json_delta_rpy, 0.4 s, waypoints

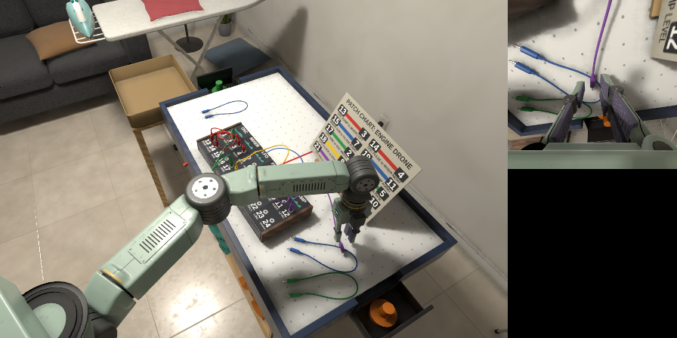R 843 -232 824, -8 -11 -99, 83 -56 0, 26. Base. Camera 348 -314 1660, 47 41 -78, 66 -75 0

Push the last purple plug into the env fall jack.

{"arm": {"position": {"x": -2.4, "y": -4.0, "z": -40.2}, "rotation": {"roll": -0.4, "pitch": -0.3, "yaw": -0.5}}, "base": {"forward": 0.0, "left": 0.1, "turn_left": 0.0}}
